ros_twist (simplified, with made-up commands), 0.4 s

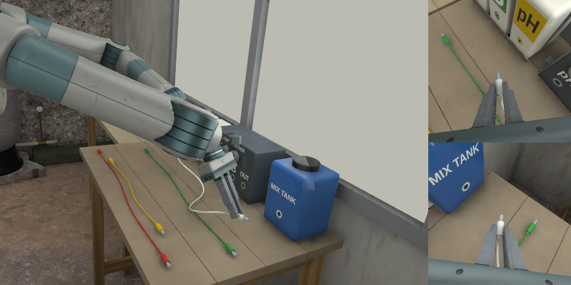R 672 -308 66, 25 -48 -84, -87 -50 3, 13. L 674 105 90, 30 38 -87, 87 -48 9, 13. Base. Camera 144 -1018 591, 49 80 -34, 87 -49 9

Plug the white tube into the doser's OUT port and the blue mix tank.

right_twist: {linear: {x: 0.030, y: -0.040, z: 0.050}, angular: {x: -0.03, y: 0.06, z: 0.71}}
right_gripper: {position: 0.000}
left_twist: {linear: {x: 0.016, y: -0.189, z: 0.000}, angular: {x: -0.10, y: -0.11, z: -0.68}}
left_gripper: {position: 0.000}
cmd_vel: {linear: {x: 0.000, y: 0.000}, angular: {z: 0.000}}
